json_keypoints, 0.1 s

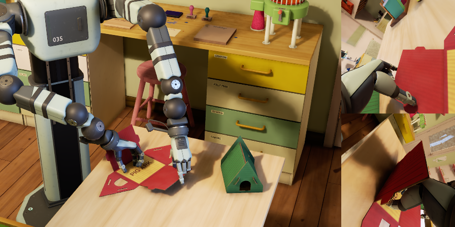R 520 53 16, 29 12 -95, -29 96 3, 32, tips 13 17 105, 18 61 106, 3 61 105, -10 62 102. L 641 165 33, 0 0 -100, -98 22 0, 56, tips 13 7 104, 12 -86 105, 5 -37 62, -8 -34 55. Base. Camera 1829 -471 1046, -77 39 -51, 45 89 1
{"right": {"points": [485.0, 39.3, 129.7, 527.0, 28.7, 14.8, 512.3, 78.0, 16.4], "thumb": [12.6, 16.9, 105.1], "index": [17.7, 61.1, 105.6], "middle": [3.0, 61.0, 105.1], "ring": [-10.4, 61.9, 102.1]}, "left": {"points": [641.6, 164.2, 152.7, 604.5, 172.9, 32.8, 678.3, 156.6, 32.6], "thumb": [12.6, 7.0, 104.3], "index": [12.3, -85.9, 104.8], "middle": [5.2, -36.6, 62.3], "ring": [-8.4, -33.7, 55.5]}, "base": [0.0, 0.0, 0.000]}

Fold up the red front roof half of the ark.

{"right": {"points": [484.8, 38.2, 126.0, 526.2, 28.0, 10.9, 511.6, 76.6, 12.6], "thumb": [13.3, 18.4, 105.2], "index": [18.4, 62.3, 105.2], "ring": [-10.3, 61.2, 102.4]}, "left": {"points": [629.9, 166.1, 152.8, 592.6, 173.8, 32.9, 666.4, 159.5, 32.6], "thumb": [12.5, 7.0, 104.3], "index": [12.2, -85.9, 104.9], "middle": [5.2, -36.6, 62.4], "ring": [-8.4, -33.7, 55.6]}}
